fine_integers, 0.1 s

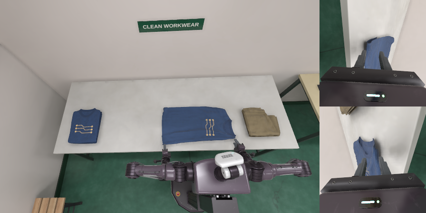R 343 -308 63, 84 5 -54, -54 -3 -84, 34. L 307 316 64, 84 5 -55, 55 3 84, 35. Base. Camera -15 298 1554, 44 4 -90, -1 -100 -4
34335,-30768,6350,-16515,15675,-8484,3355,30740,31553,6364,15814,16743,9060,3542,0,0,0

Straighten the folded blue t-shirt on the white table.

34398,-30773,7304,-16506,15657,-8488,3355,30803,31553,7323,15810,16718,9074,3542,18,4,0
